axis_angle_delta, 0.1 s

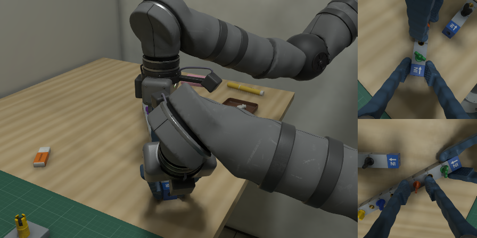R 627 -55 847, 0 0 -100, 31 95 0, 29. L 624 24 820, 2 -58 -81, -100 -4 0, 24. Camera 686 507 1207, -14 -88 -46, -99 15 1

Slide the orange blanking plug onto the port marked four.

right position: 0.0 0.0 0.0; rotation: -0.84 -0.21 -0.50 0.1; gripper: 0.0
left position: 0.0 0.0 0.0; rotation: -0.83 -0.36 -0.42 0.1; gripper: 0.0
